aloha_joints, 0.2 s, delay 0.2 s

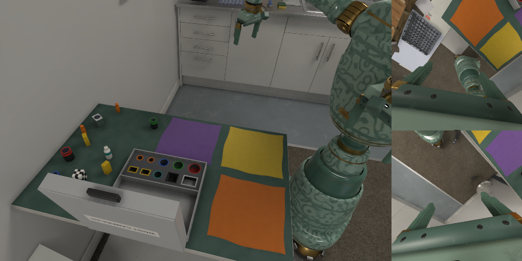R joints 133 68 -119 106 -120 116 -121, 418 -422 350, 3 -8 -100, 90 43 0, 110. L joints 111 60 -86 110 152 -130 100, 406 275 390, 0 0 -100, 0 -100 0, 110. Torso joints 383. Base. Camera 911 564 798, -19 -70 -69, -97 25 1
[1.930, 1.047, -1.497, 1.924, 2.646, -2.272, 1.738, 1.00, 2.316, 1.194, -2.078, 1.843, -2.090, 2.027, -2.104, 1.00, 0.383, 0.000, 0.000, 0.000]

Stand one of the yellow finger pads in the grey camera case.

[1.974, 1.008, -1.514, 1.967, 2.673, -2.268, 1.817, 1.00, 2.343, 1.264, -2.095, 1.852, -2.114, 2.037, -2.161, 1.00, 0.383, -0.018, -0.078, 0.071]
